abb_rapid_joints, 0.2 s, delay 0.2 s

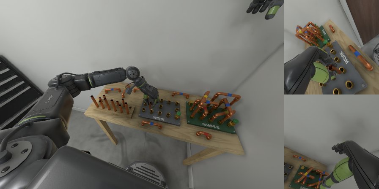R joints 129 26 -82 61 -94 99 -144, 551 -181 522, 0 0 -100, 100 -4 0, 96, tips 15 -12 123, 21 106 124, 4 106 125, -13 107 122, -28 104 102. L joints 74 44 -79 100 103 -60 -41, 447 89 93, -1 -3 -100, -2 100 -3, 7, tips 16 -35 124, 24 -55 126, 6 -57 125, -10 -43 55, -22 -42 50. Torso joints 458. Base. Camera 99 26 560, 64 22 -74, 32 -95 0
T_ROB_R: MoveAbsJ [128.6,25.9,-82.0,60.6,-94.1,99.2,-144.0], vmax, fine, tool0;
T_ROB_R: g_MoveTo 96.0;
T_ROB_R: Set_thumb [15.0,-12.0,123.1];
T_ROB_R: Set_index [21.1,105.6,124.2];
T_ROB_R: Set_middle [4.0,106.3,125.3];
T_ROB_R: Set_ring [-12.5,106.7,121.6];
T_ROB_R: Set_little [-28.1,104.4,102.2];
T_ROB_L: MoveAbsJ [73.5,44.4,-79.5,100.0,102.7,-59.9,-41.0], vmax, fine, tool0;
T_ROB_L: g_MoveTo 6.6;
T_ROB_L: Set_thumb [15.5,-34.5,124.0];
T_ROB_L: Set_index [24.4,-55.4,125.7];
T_ROB_L: Set_middle [6.1,-56.9,124.8];
T_ROB_L: Set_ring [-10.0,-43.0,55.5];
T_ROB_L: Set_little [-21.9,-42.1,50.4];
Set_torso [457.9];
Set_base [0.0,0.0,0.0];

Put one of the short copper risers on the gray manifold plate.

T_ROB_L: MoveAbsJ [72.8,42.6,-81.1,100.6,98.4,-56.0,-35.4], vmax, fine, tool0;
T_ROB_L: g_MoveTo 0.0;
T_ROB_L: Set_thumb [17.4,-51.0,118.4];
T_ROB_L: Set_index [21.6,-46.4,121.8];
T_ROB_L: Set_middle [5.6,-49.2,121.2];
T_ROB_L: Set_ring [-10.1,-43.3,55.4];
T_ROB_L: Set_little [-21.2,-41.2,50.9];
